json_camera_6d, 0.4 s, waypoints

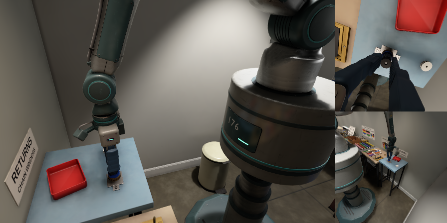R -170 151 598, -3 87 49, -40 -46 79, 24. Base. Camera 496, 3 -87 -49
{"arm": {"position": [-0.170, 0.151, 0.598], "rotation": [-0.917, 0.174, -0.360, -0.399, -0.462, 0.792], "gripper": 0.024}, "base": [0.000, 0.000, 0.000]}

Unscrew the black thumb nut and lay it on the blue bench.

{"arm": {"position": [-0.175, 0.152, 0.594], "rotation": [-0.565, 0.390, -0.727, -0.825, -0.292, 0.484], "gripper": 0.012}, "base": [0.000, 0.000, 0.000]}
